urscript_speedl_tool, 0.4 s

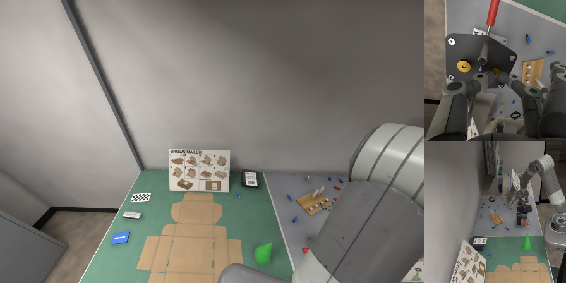R 577 662 232, 4 100 8, -20 -7 98, 4, tips 0 -13 173, 30 110 168, 0 14 176, -30 112 167. Base. Camera 903, 0 62 79, 100 0 0

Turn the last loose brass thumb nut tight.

speedl(in_tool([-0.001, -0.001, 0.000, -0.04, 0.19, 1.70]), a=5)
rq_move(255)
set_thumb([0.000, 0.005, -0.003])
set_index([0.000, -0.011, 0.008])
set_middle([0.000, -0.011, -0.005])
set_ring([0.000, -0.015, 0.010])
set_base([0.000, 0.000, 0.000])
